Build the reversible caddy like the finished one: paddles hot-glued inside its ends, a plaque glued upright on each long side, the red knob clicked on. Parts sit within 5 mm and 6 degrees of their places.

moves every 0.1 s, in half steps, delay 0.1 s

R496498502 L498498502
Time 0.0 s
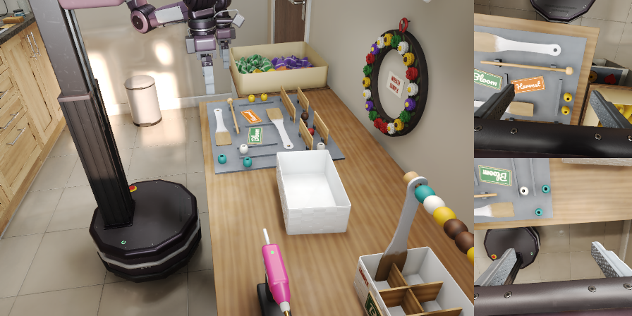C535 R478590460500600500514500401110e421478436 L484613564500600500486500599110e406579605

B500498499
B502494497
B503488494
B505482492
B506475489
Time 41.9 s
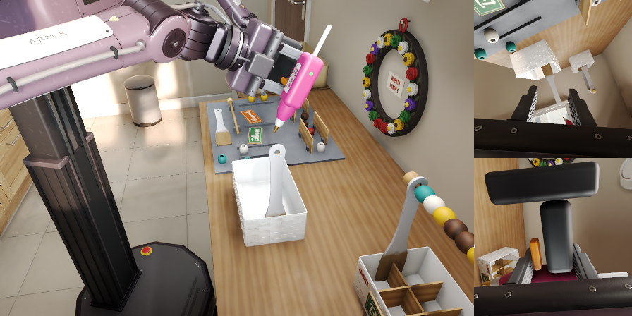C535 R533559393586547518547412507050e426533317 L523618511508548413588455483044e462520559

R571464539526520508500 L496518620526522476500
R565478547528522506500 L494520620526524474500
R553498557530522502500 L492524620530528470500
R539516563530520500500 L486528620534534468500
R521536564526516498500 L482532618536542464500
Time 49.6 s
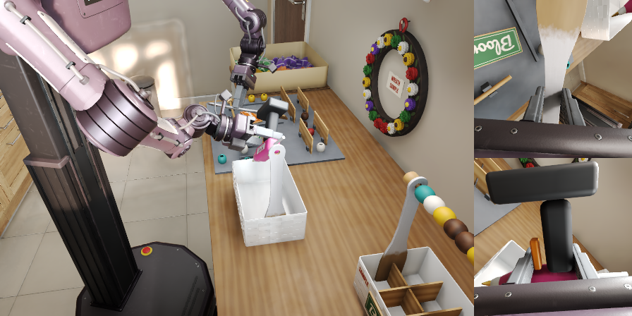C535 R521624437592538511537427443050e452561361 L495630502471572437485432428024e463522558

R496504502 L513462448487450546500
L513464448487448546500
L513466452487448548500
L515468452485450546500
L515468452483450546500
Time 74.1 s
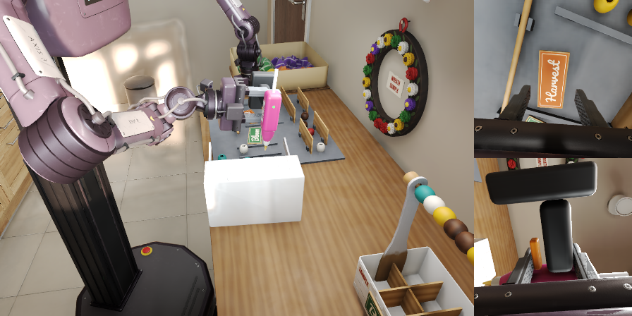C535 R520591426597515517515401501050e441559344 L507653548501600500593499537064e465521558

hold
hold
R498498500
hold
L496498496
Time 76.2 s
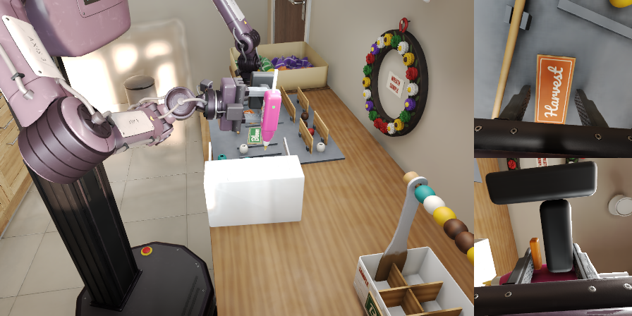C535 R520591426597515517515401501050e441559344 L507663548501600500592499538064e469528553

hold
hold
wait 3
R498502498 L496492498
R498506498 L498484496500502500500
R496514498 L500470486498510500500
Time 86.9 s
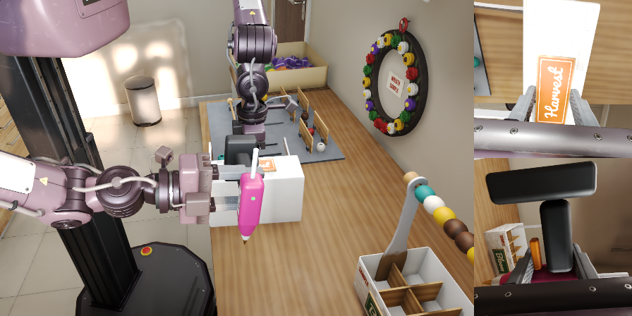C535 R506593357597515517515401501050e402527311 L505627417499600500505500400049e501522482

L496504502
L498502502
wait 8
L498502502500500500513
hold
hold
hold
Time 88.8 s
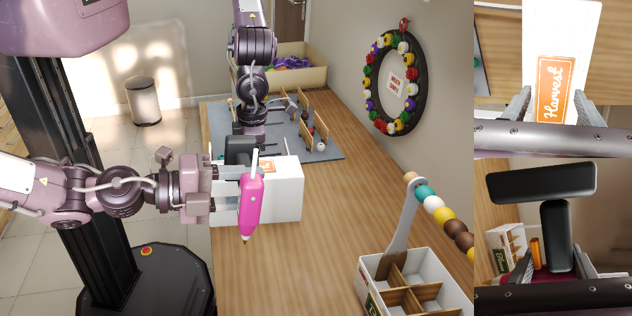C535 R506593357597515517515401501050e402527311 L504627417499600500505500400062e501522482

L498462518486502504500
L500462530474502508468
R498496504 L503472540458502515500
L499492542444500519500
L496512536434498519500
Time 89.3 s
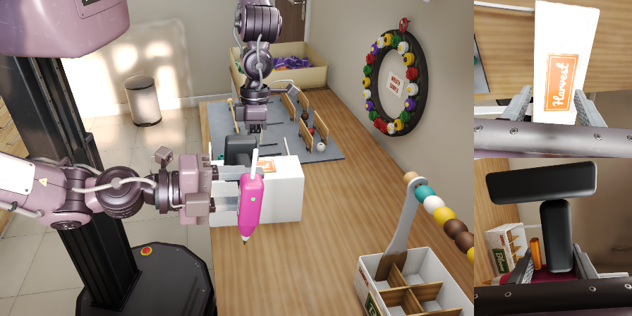C535 R506593357597515517515401501050e402527311 L505620424489594469506470405057e499521512

L496526530426494511500e436550633
L496530524420490501500
L496528522418488493500
L496524522420486485500
L496518520422484481500
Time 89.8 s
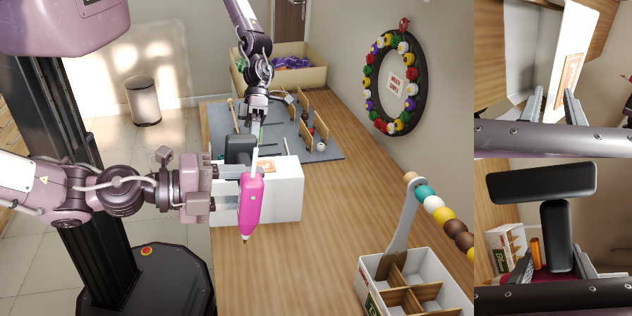C535 R506593357597515517515401501050e401527311 L505626430492555417511418444030e480538539

L496510514424486479500
L492504510438492483500
L490500506456496489500
L492500502474496494500
L494500500488498498500
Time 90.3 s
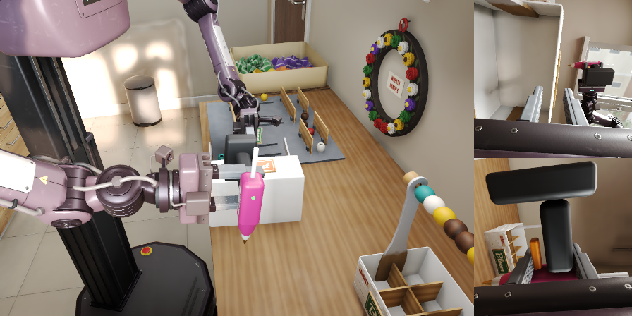C535 R506593357597515517515401501050e402527311 L504628434504503400501400497030e467558534

hold
hold
hold
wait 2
L498498498
hold
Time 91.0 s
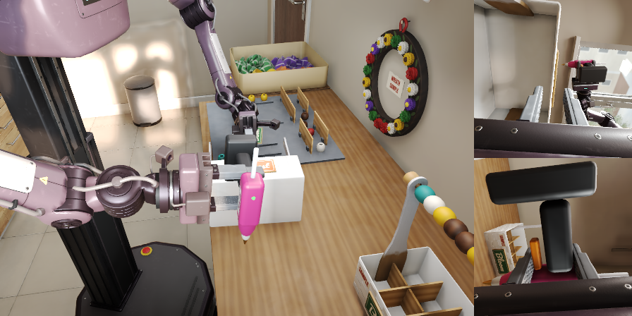C535 R506593357597515517515401501050e401527311 L504628433504500400500400500030e467559533

hold
L498500502
hold
hold
L498498496
L498498488
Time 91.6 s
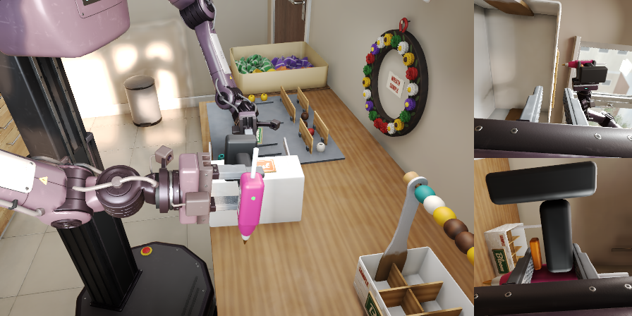C535 R506593357597515517515401501050e402527311 L504628433504500400500400500030e467560532

L498498480
L500500474
L500500474
L500498478
L498498486
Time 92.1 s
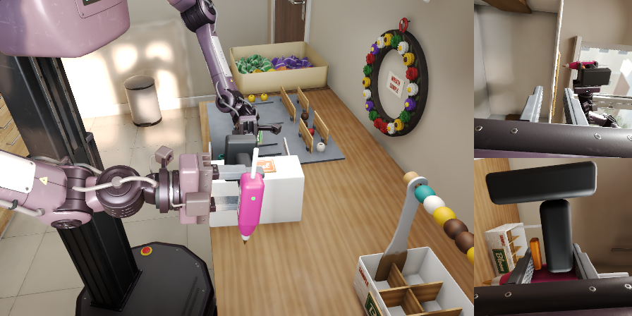C535 R506593357597515517515401501050e402527311 L504628425504500400500400500030e468561529

L498498492
hold
hold
L498500502500498500470
hold
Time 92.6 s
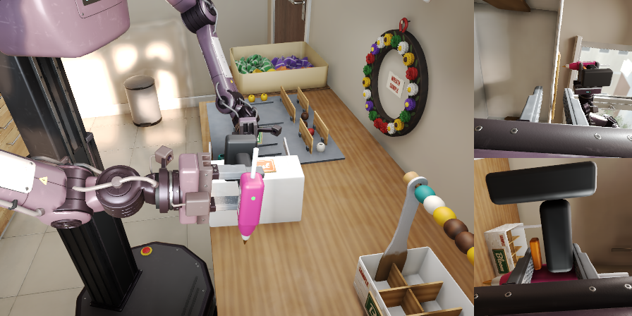C535 R506593357597515517515401501050e401527311 L504628424505500400500400500030e468562528

L498498502
hold
hold
hold
hold
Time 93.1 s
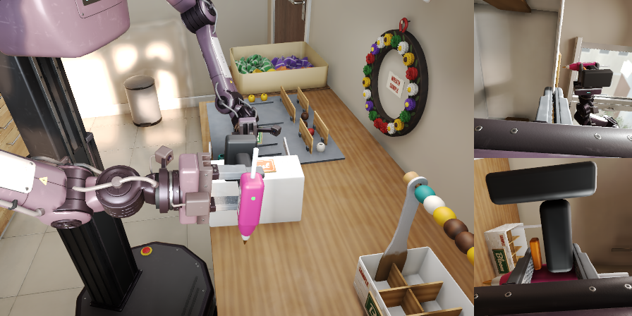C535 R506593357597515517515401501050e401527311 L504628425505500400500400500002e468562528

hold
L498494500502502500500
L500490498504504500500
L502484492512510498500
L500480484524518498500
L500478476534528498500
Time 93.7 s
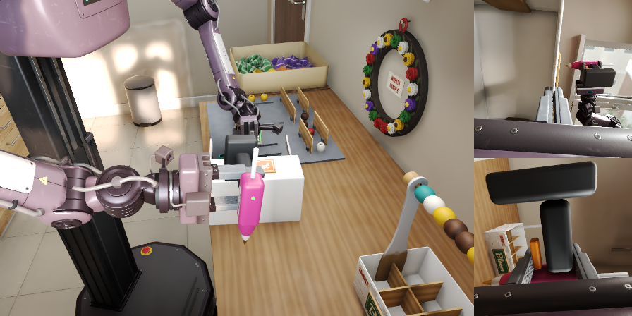C535 R506593357597515517515401501050e401527311 L504626423499508400499400492002e474554530

L498480472542534495500
L494484468546538491500e579416461
L488490470546538487500e575420441
L484498472546538483500
L480504474546538481500
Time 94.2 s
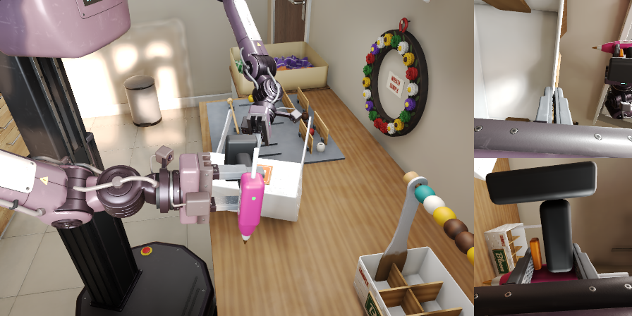C535 R506593357597515517515401501050e401527311 L503623415471549418483413454002e494532519

L478510476544538477500
L476516480540536473500
L474522486538536471500
L472528490538538469500
L472534494536538466500e499486394
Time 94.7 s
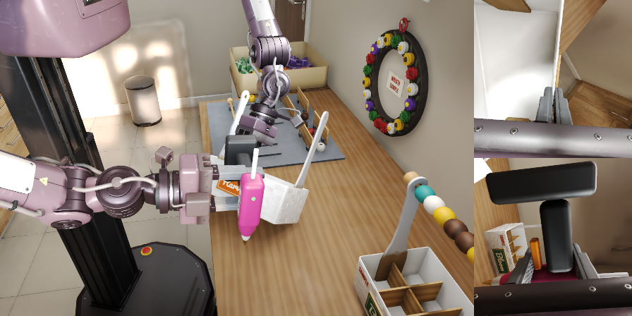C535 R506593357597515517515401501050e401527311 L496629409465586462441449438002e502519491

L470538498532536464500e489504410
L468544504528536464500e483516412
L470546510525538462500e477518414
L474542516520540464500e477524438
L478532522514546472500e482534468
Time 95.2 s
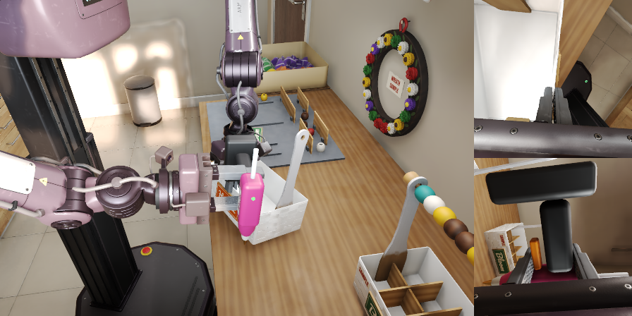C535 R506593357597515517515401501050e401527311 L488642410492600495410491458002e497522469

L484518532508552482500e494530504
L488508536502554492500e502526526
L494504536500550498500e506520536
L496500530500542500500e504512524
L496502520500528500500e502506514
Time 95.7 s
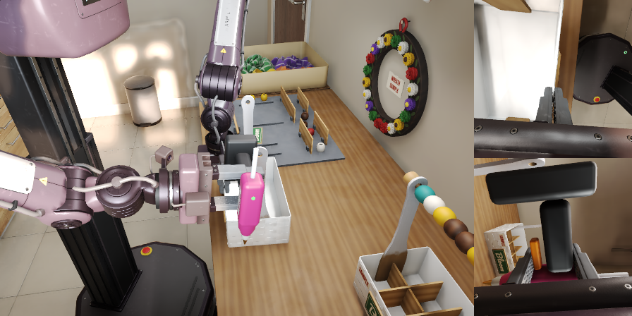C535 R506593357597515517515401501050e402528311 L486645417500600500400500502002e498528475

L498504510500514498500e498510504
L498504504500506498500e498512508
L498502502e498512508
hold
hold
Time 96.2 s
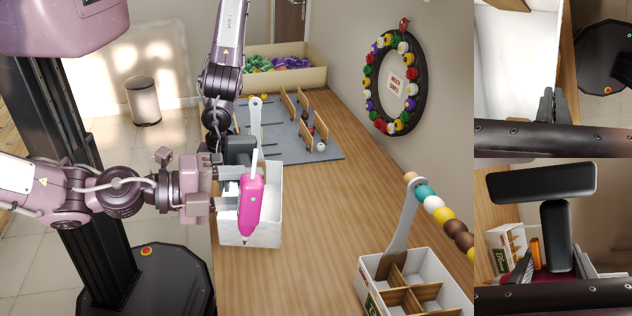C535 R506593357597515517515401501050e401527311 L486646419500600499401500512002e497531477

hold
L500500502500500500524
hold
hold
hold
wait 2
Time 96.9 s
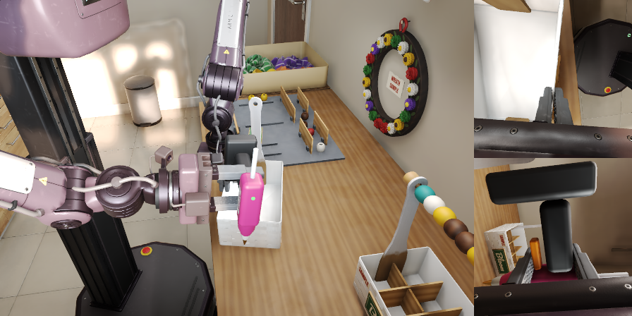C535 R506593357597515517515401501050e402527311 L486646419500600499401500512018e497531477

hold
hold
hold
L498490504
L498480504
L498462502500494500500
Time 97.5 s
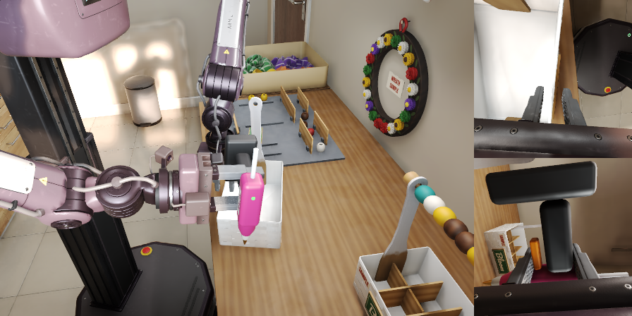C535 R506593357597515517515401501050e402527311 L486645419500600499401500513026e498529478

L494444502500484502504
L494428504498466504500
L494418504496448506500
L504422506494434510500
L514434506494426514500
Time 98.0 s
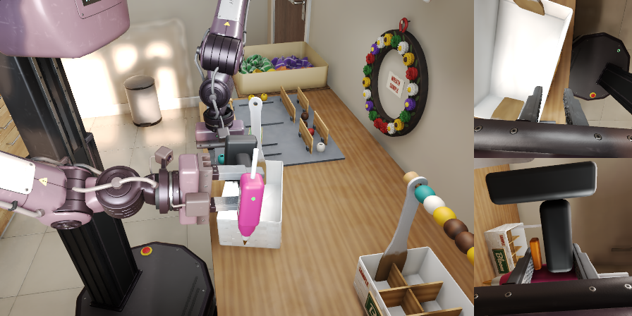C535 R506593357597515517515401501050e402527311 L486625420496600496404495474030e501523488

L524452504494422516500
L532468502496422518500
L540486501500422518500
L542496499502422516500
L542506497506422514500
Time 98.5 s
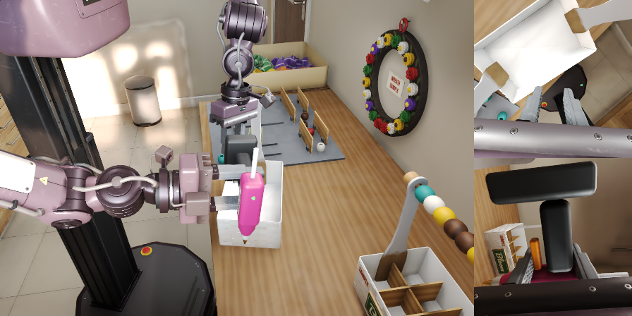C535 R506593357597515517515401501050e401527311 L494618420487598487443482419030e501525498

L542512495508420512500
L542518493510420508500
L542522493514422506500
L540526491514422504500
L538528491514422502500e493520460
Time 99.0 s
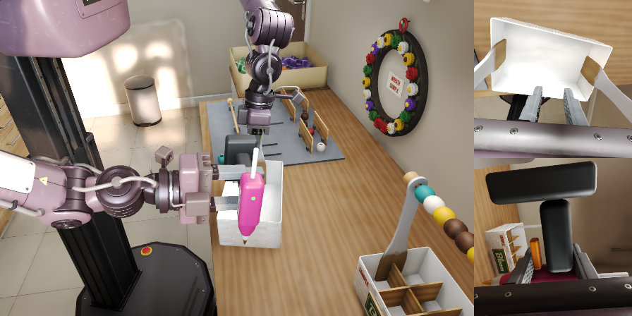C535 R506593357597515517515401501050e401527311 L507622417488598487517490402030e499532494

L536530492514422500500e493516456
L536532492516420498500
L534532494514420496500
L530530496512422494500
L526530500510426494500
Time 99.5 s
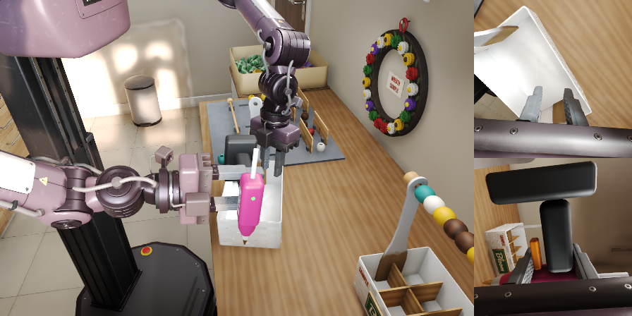C535 R506593357597515517515401501050e401527311 L517632414496600495581500441030e496538482

L522526502508432496500
L516518502504448498500
L508512504502468498500
L504504504500486498500
L500498502500496498500
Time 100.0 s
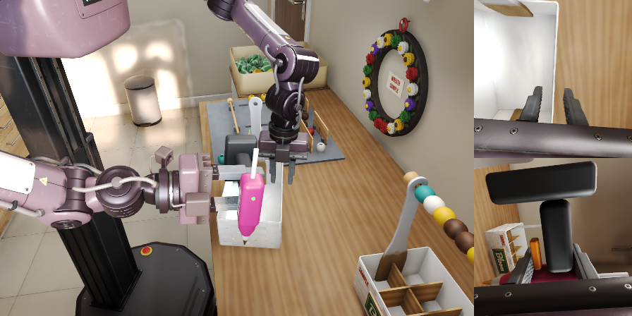C535 R506593357597515517515401501050e401527311 L522638414500600500599500486030e493542477

hold
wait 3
L498498504
hold
hold
hold
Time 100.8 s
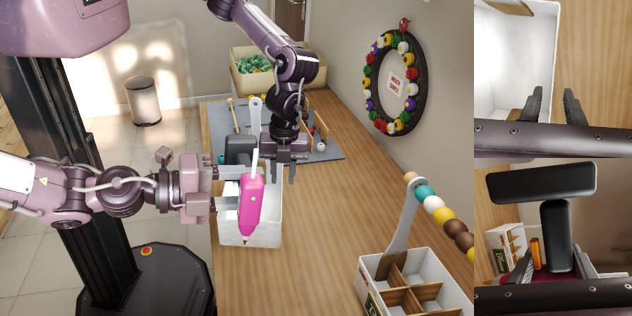C535 R506593357597515517515401501050e401527311 L523638414500600500599500487030e493541477

L496504504
L496510504
L498518504
L498526504
L498526502
L498522504
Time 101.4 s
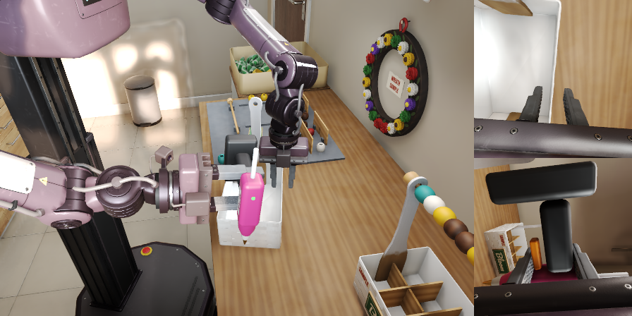C535 R506593357597515517515401501050e401527311 L523643415500600500599500487030e491544475

L498514504
L496508502
L496504502
hold
hold
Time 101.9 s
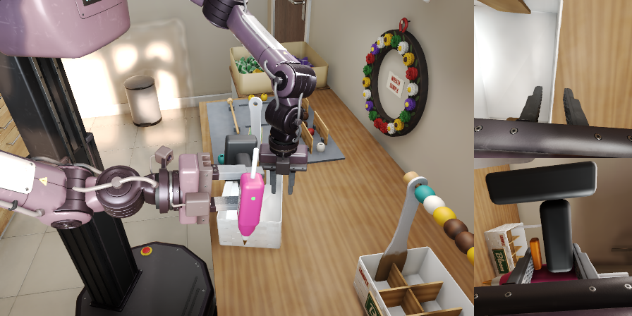C535 R506593357597515517515401501050e401527311 L522646415500600500599500487030e490545474

L498496504500498500470
hold
hold
L498498502
hold
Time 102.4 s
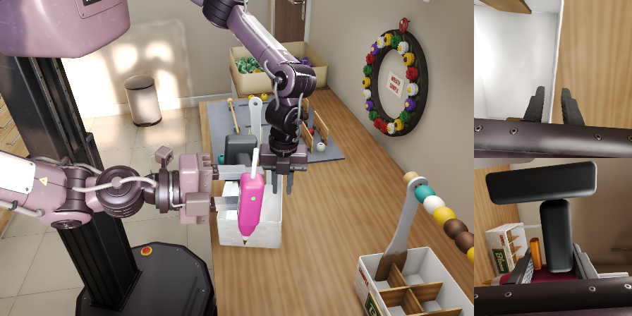C535 R506593357597515517515401501050e401527311 L523646415500600500599500488009e490545474

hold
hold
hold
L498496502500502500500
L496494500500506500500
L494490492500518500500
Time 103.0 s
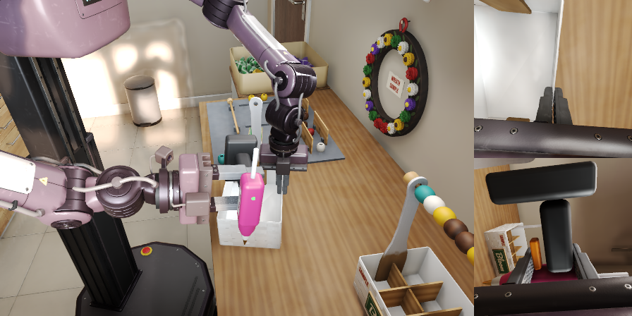C535 R506593357597515517515401501050e401527311 L522646414500600500599500486002e490545474

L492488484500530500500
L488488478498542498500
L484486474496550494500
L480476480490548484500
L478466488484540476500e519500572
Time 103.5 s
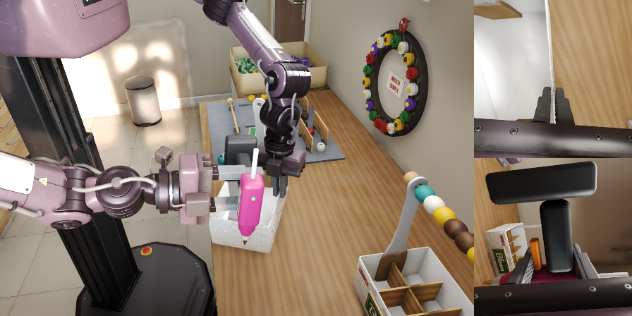C535 R506593356597515517515401501050e401527311 L519642408506600496585493448003e492542475

L478458498478532470500
L476452502474530468500
L474452506468530466500
L470454506464530466500
L468458510460532469500
